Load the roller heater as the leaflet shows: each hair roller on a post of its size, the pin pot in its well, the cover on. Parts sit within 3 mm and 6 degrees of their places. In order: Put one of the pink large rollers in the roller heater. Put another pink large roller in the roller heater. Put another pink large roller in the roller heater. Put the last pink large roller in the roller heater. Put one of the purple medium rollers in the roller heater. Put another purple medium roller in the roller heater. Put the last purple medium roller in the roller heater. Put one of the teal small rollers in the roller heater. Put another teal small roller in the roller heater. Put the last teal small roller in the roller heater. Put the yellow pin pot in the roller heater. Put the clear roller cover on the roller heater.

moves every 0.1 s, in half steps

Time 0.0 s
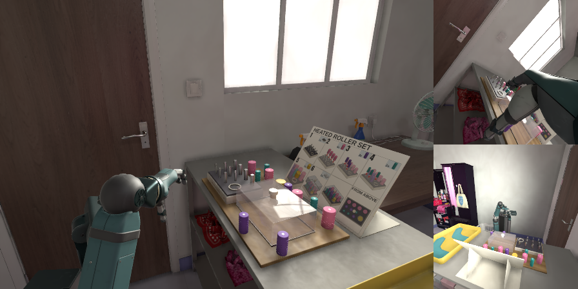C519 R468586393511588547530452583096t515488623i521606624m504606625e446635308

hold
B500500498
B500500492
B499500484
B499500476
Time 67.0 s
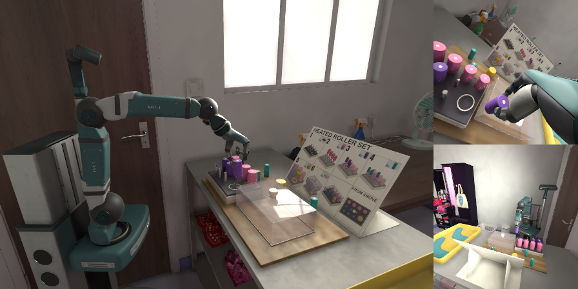C519 R517587460500600499598500521015t515525624i515566625m506545563e403534432

R456516610502474500500
R457520606502474500500
R459522598502476500500
R468526578502482502500
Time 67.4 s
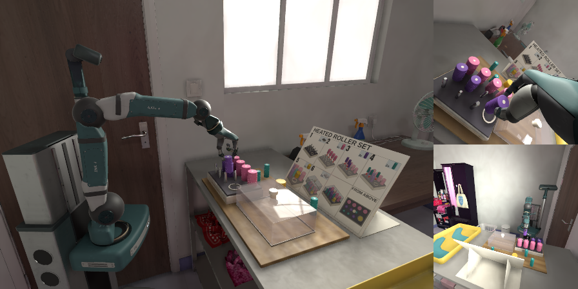C519 R509591479500600500593500538015t515525624i515566625m506545563e402534432

R477524555502488502500
R488518531
hold
hold
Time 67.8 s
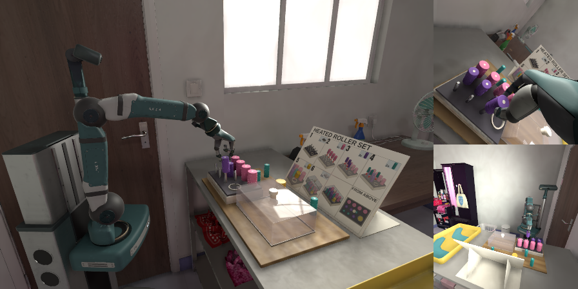C519 R507594484500600500591500541015t515525624i515566625m506545563e402534432

hold
hold
hold
R502500500498498502500
R502504502496498506500
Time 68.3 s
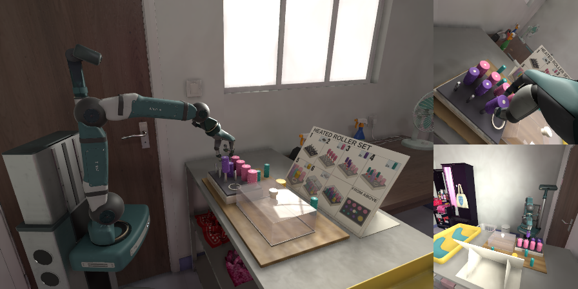C519 R507594484499600500591501541015t515525624i515566625m506545563e403534433

R504508502496498506500
R502510500498500504500
R500510498
R500510500
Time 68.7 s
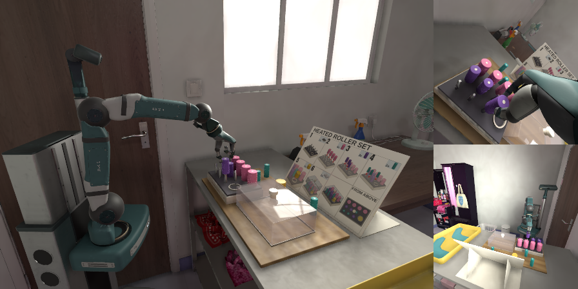C519 R507596484496600498591504542015t515525624i515566625m506545563e405534434

R500506500
hold
hold
R500516500
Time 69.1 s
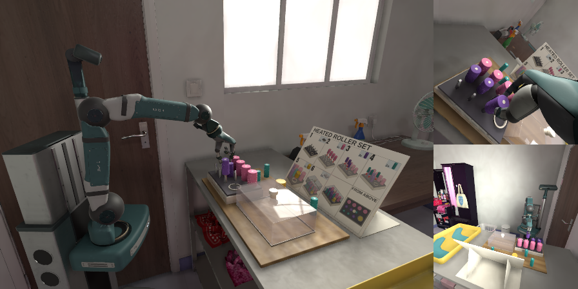C519 R508597484496600498591504542015t515525624i515566625m506545563e405534434

R500532500
R502544500
R502544500t501510498i501492498
R500536500t500503499i500497499
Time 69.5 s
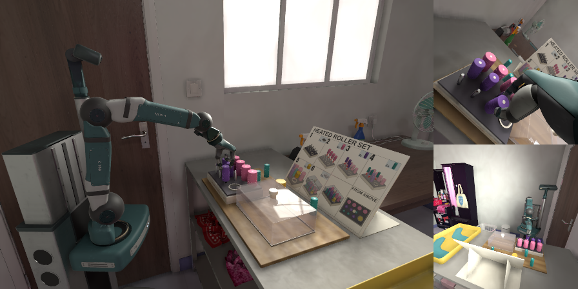C519 R508605484496600498591505542015t515525624i515567625m506545563e406534434

R500522500t500499500i500501500
R500510500t500497500i500503500
hold
hold
